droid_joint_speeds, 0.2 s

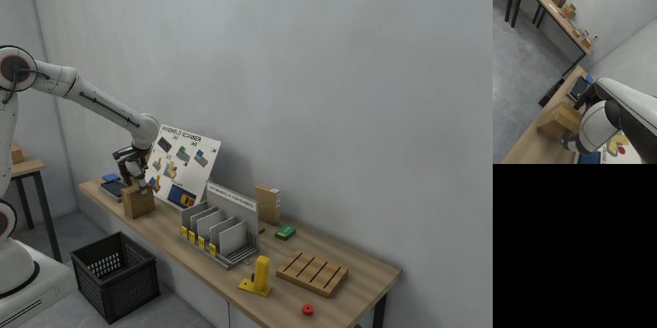R joints 7 15 112 33 63 -137, 577 81 108, 14 0 -99, 18 98 3, 43, tips 22 22 177, 22 111 178, 9 61 105, -14 57 93, -30 55 84. Torso joints 524. Base. Camera -225 -934 643, 79 51 -35, 54 -84 -3

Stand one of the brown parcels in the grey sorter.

[0.00, 0.00, 0.00, 0.00, 0.00, 0.00, 0.74, 0.000, 0.031, 0.000, 0.000, -0.026, 0.000, 0.000, 0.000, 0.000, 0.000, 0.000, 0.000, 0.000, 0.000, 0.000, 0.000, 0.000, 0.000, 0.00]
